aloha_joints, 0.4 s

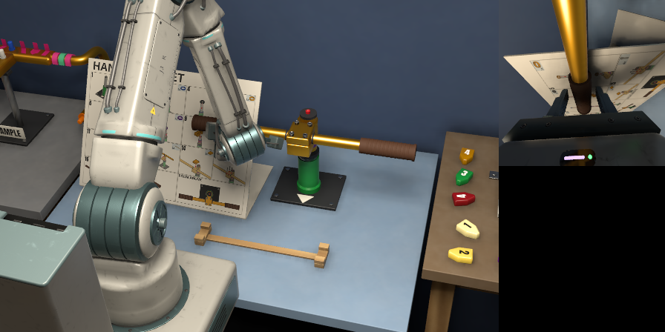R joints -7 43 -20 136 133 73 118, 550 47 972, 74 52 -43, -50 -1 -87, 52. Torso joints 605. Base. Camera -589 -468 1860, 72 29 -63, 32 -94 -6
[-0.119, 0.757, -0.354, 2.378, 2.313, 1.267, 2.064, 0.47, 0.605, 0.000, 0.000, 0.000]

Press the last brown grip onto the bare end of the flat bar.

[-0.085, 0.609, -0.451, 2.430, 2.069, 1.186, 2.084, 0.47, 0.605, 0.000, 0.000, 0.000]
